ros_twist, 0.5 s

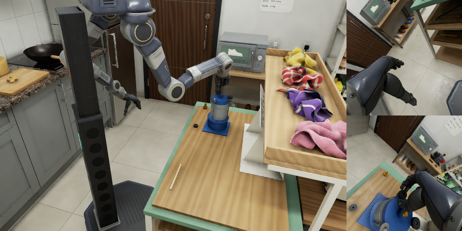R 574 -81 1030, 0 -1 -100, 64 77 -1, 28, tips 15 25 124, 24 68 125, 6 68 126, -10 41 63, -22 40 57. L 191 288 797, 0 0 -100, -96 -29 0, 96, tips 15 12 123, 21 -106 124, 4 -106 125, -13 -107 122, -28 -104 102. Base. Camera -230 -1092 1655, 39 75 -53, 89 -45 2

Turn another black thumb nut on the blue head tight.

right_twist: {linear: {x: 0.001, y: -0.001, z: 0.002}, angular: {x: 0.01, y: -0.02, z: 1.68}}
right_gripper: {position: 0.027}
right_thumb: {thumb_x: 0.000, thumb_y: 0.000, thumb_z: 0.000}
right_index: {index_x: -0.002, index_y: 0.000, index_z: 0.000}
right_middle: {middle_x: 0.000, middle_y: 0.000, middle_z: 0.000}
right_ring: {ring_x: 0.001, ring_y: -0.002, ring_z: 0.006}
right_little: {little_x: -0.002, little_y: 0.000, little_z: 0.003}
left_twist: {linear: {x: 0.000, y: 0.000, z: 0.000}, angular: {x: 0.00, y: 0.00, z: 0.00}}
left_gripper: {position: 0.096}
left_thumb: {thumb_x: 0.000, thumb_y: 0.000, thumb_z: 0.000}
left_index: {index_x: 0.000, index_y: 0.000, index_z: 0.000}
left_middle: {middle_x: 0.000, middle_y: 0.000, middle_z: 0.000}
left_ring: {ring_x: 0.000, ring_y: 0.000, ring_z: 0.000}
left_little: {little_x: 0.000, little_y: 0.000, little_z: 0.000}
cmd_vel: {linear: {x: 0.000, y: 0.000}, angular: {z: 0.000}}
